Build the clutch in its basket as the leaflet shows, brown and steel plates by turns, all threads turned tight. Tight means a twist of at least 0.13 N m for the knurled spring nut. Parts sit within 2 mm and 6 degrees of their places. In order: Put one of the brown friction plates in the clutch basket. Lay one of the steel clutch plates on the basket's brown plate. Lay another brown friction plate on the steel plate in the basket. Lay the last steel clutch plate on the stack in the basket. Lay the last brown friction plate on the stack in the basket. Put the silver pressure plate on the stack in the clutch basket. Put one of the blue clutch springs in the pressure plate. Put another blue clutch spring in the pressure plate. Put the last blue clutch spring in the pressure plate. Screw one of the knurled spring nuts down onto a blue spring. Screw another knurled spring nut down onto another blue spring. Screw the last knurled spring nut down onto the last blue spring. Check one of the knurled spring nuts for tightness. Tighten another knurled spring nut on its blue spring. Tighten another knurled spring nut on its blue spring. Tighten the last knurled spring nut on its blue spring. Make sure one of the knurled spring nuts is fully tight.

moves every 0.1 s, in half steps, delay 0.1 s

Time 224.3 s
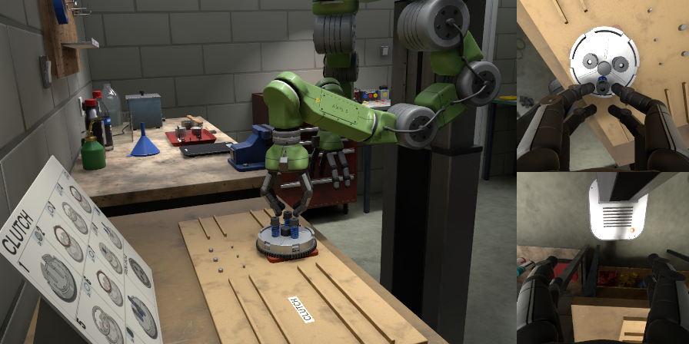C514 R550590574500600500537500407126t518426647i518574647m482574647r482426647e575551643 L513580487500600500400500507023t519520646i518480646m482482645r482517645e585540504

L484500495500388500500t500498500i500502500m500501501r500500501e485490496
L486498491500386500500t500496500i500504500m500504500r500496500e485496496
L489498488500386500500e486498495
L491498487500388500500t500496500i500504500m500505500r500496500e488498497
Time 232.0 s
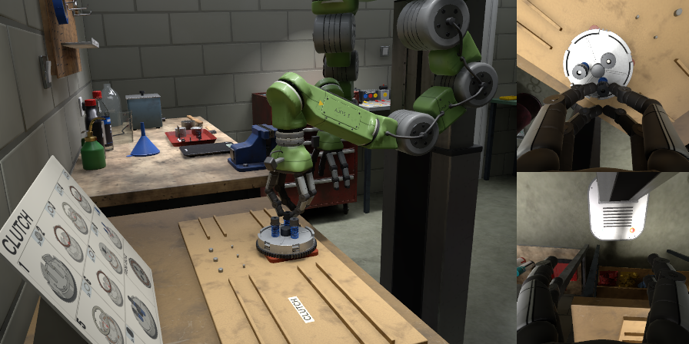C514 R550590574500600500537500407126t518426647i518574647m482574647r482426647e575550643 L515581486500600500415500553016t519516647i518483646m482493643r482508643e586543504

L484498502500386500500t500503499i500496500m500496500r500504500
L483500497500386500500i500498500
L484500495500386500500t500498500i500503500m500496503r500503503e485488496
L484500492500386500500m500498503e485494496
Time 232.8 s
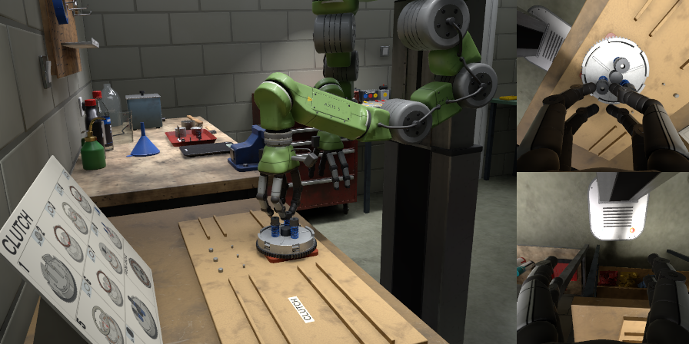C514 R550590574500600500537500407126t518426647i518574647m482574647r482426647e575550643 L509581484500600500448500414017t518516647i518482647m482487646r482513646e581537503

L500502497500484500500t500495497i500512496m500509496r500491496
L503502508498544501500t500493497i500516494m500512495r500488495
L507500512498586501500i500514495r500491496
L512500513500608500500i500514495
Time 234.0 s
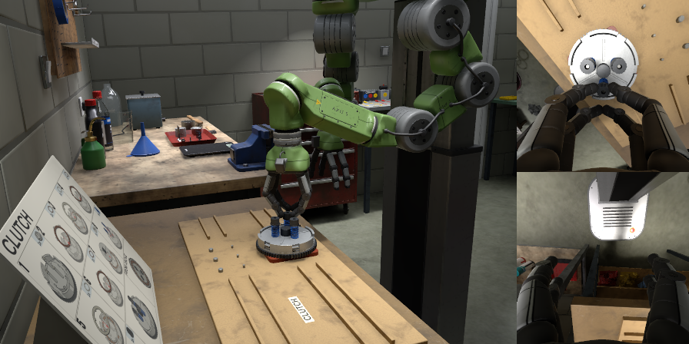C514 R550590573500600500537500407126t518426647i518574647m482574647r482426647e575551642 L515581485500600500407500538012t520514646i518486646m482494644r482506644e586542504

L506496501t500501500i500499500m500499500r500501500
Lt500501500i500498500r500501500
Lt499502500i500498500m500498500r500502500
Lt500502500i500498500m500497500r500503500
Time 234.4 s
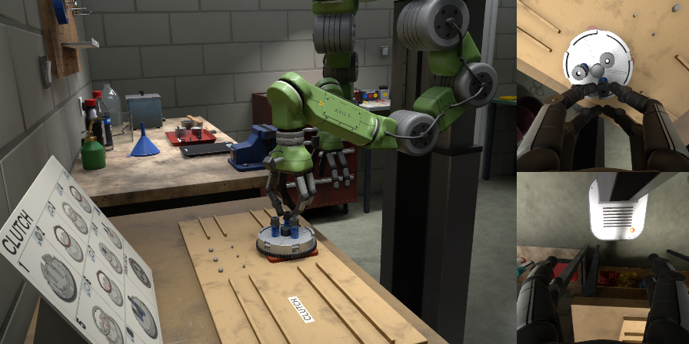C514 R550590574500600500537500407126t518426647i518574647m482574647r482426647e575551643 L516581485500600500422500563017t520516646i518484646m482493644r482507644e586543504

Lt500504500i500497500m500496500r500504500
Li500498500
Lt499501500m500493501r500507501
L500500500500492500500t499501500i500498500m500492502r500509502
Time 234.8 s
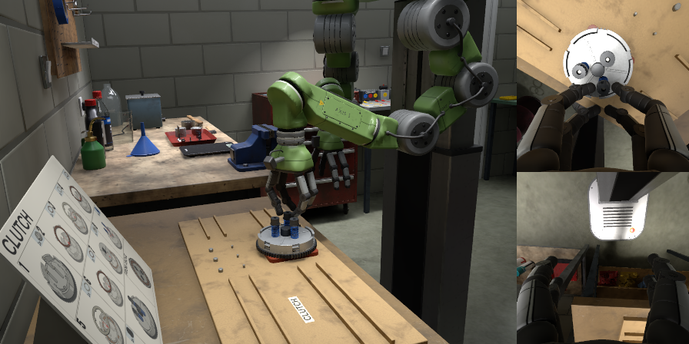C514 R550590574500600500537500407126t518426647i518574647m482574647r482426647e575551643 L516581485500600500422500563023t520520647i518481646m482489644r482511644e586543504

L495502504500456500500m500492502r500508502
L490502507502418499500r500506501
L485502506500396500500m500496501r500503501
L485500503500398500500t499497500i500502500m500502500r500498500
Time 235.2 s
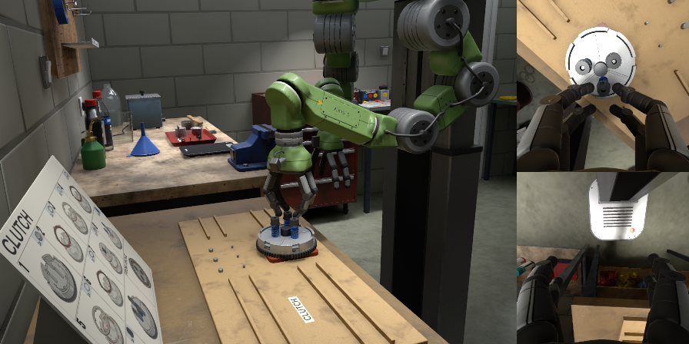C514 R550590574500600500537500407126t518426647i518574647m482574647r482426647e575551643 L515581486501600500407501538025t519521647i518479646m482481646r482519646e586541504

L491500502500436500500t499495500i500504500m500504500r500496500
L497500500500476500500
Lt500495500i500504500m500504500r500496500
L502500499t500495500i500504500m500504500r500496500
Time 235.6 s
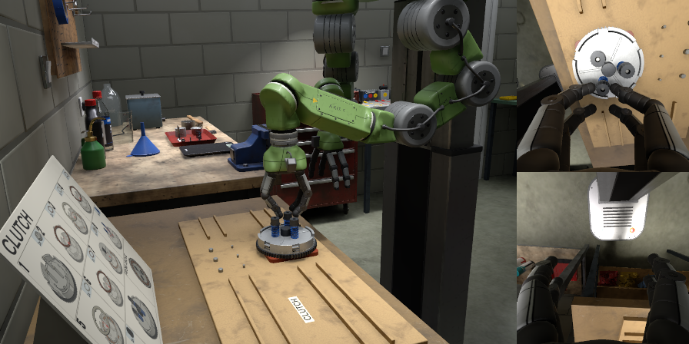C514 R550590574500600500537500407126t518426647i518574647m482574647r482426647e575551643 L513581487501600500400501490019t518517647i518482646m482483646r482517646e584538504

L502500499501502502500t501500500i500499500m500504500r500496500
Lt500501500i500499500m500504501r500496501
L503502500500504500500m500504500r500496500
Lt500494498i500507498m500505498r500495498
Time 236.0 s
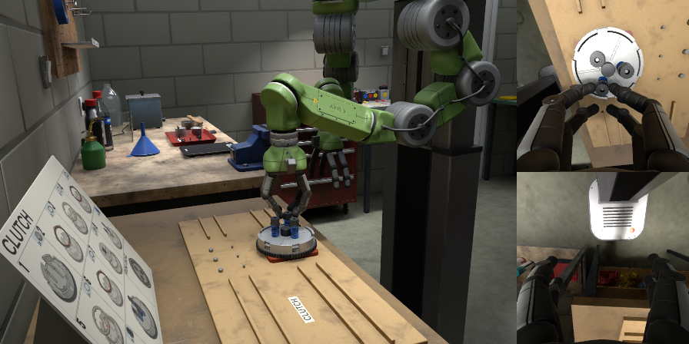C514 R550590574500600500537500407126t518426647i518574647m482574647r482426647e575551643 L512581487500600501400500491018t519516647i518482647m482487646r482513646e585539504

L503500500500510500500t500484494i500521492m500517491r500483491
L504498499500516500500t500476489i500531484m500527484r500473484
L504498499500524500500t500476487i500533482m500526484r500474484
L506500501498526501500t500476487
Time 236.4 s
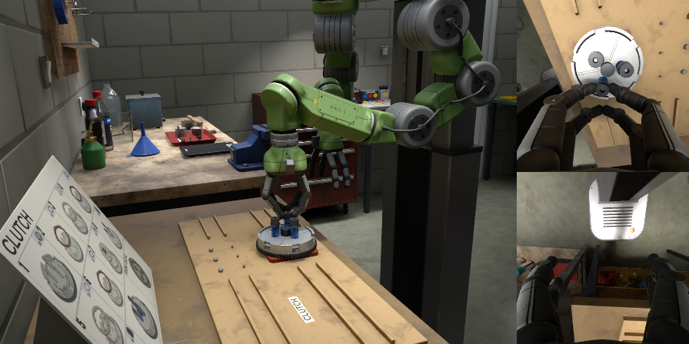C514 R550590574500600500537500407126t518426647i518574647m482574647r482426647e575551643 L513582487500600500400500498013t518514647i518485646m482495643r482506643e585539504

L507498500498528501500
L506498498500528500500t500477488i500533482
L506498498500528500500t499479490i500529485m500521488r500479488
L506498498500528500500t499478489i500531484m500523487r500477487
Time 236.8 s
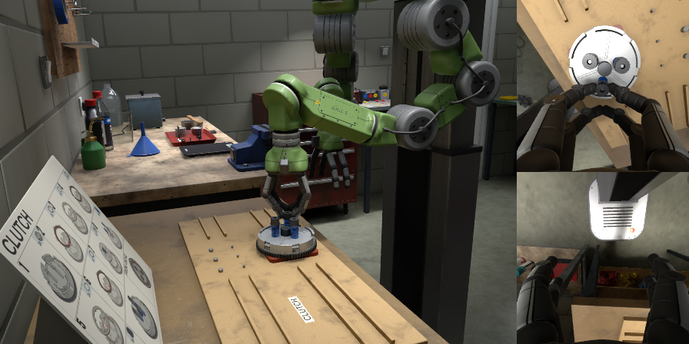C514 R550590574500600500537500407126t518426647i518574647m482574647r482426647e575551643 L514582487500600500402500517012t519513646i518485646m482495643r482505643e585540504

L506498498500528500500t499477488i500533482m500524485r500476485
L506498498500528500500
L506498498500528500500
L506498498500528500500
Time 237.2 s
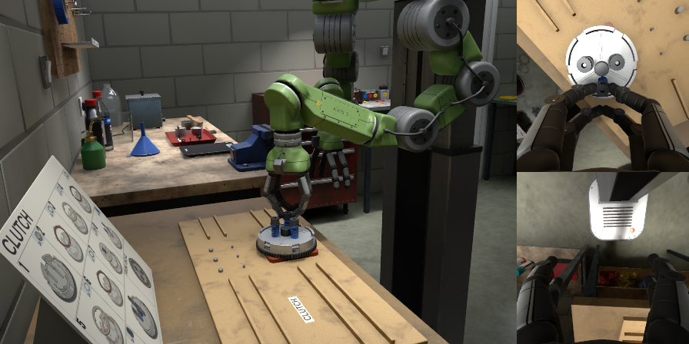C514 R550590574500600500537500407126t518426647i518574647m482574647r482426647e575551643 L515582486500600500407500536012t519513646i518485646m482495643r482505643e586541504

L505498496500528500500
L505498496500526500500
L505498496500518500500
hold
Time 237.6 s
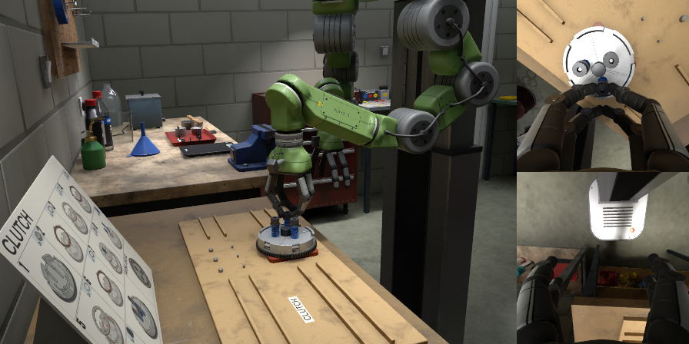C514 R550590574500600500537500407126t518426647i518574647m482574647r482426647e575551643 L515582486500600500415500553012t519513646i518485646m482495643r482505643e586542504

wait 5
Lt499482492i501525488m500519490r500481490
Lt500494498i500509497m500507497r500493497
Lt500501500i500499500m500499500r500501500
Lt500501500m500499500r500501500
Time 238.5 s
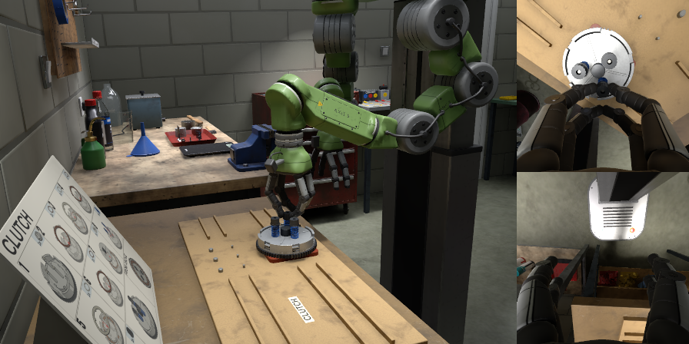C514 R550590574500600500537500407126t518426647i518574647m482574647r482426647e575551643 L515582486500600500418500557013t519514647i518485646m482495644r482506644e586543504

Lt500501500i500498500m500499500r500501500
Lt500501500i500498500m500498500r500502500
Lt500505499i500494500m500493500r500507500
Lt499506499m500489501r500510501
Li500497500m500489502r500510502
